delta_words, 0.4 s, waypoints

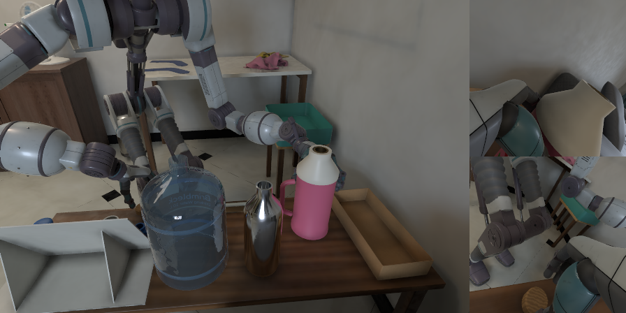R -352 611 786, 1 100 1, 57 -1 82, 58, tips 21 16 153, 30 94 155, 5 94 155. L 252 508 724, -31 34 -89, -94 1 33, 112, tips 21 11 152, 29 -122 156, 5 -120 155. Camera 696, -1 50 87, 100 2 0

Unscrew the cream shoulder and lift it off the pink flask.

R right 58 up 90 near 10 tipaway 2 cw 12 tipright 4 open 29t501485500i499516500m500517500 L right 0 tipaway 0 close 15t501466504i500519503m500514500
